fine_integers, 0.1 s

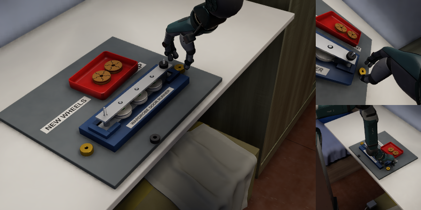R 166 -498 46, 1 -3 -100, 18 -98 3, 36, tips 15 22 124, 24 72 125, 7 72 125. Base. Camera 600 249 639, -34 -68 -65, -88 47 -3
16589,-49790,4612,30959,2803,38,3559,1507,2175,12427,2389,7225,12534,661,7244,12527,0,0,0

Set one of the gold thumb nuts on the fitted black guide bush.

16589,-49798,3801,30958,2809,42,3545,1523,2165,12434,2389,7182,12532,657,7269,12522,-1,0,2
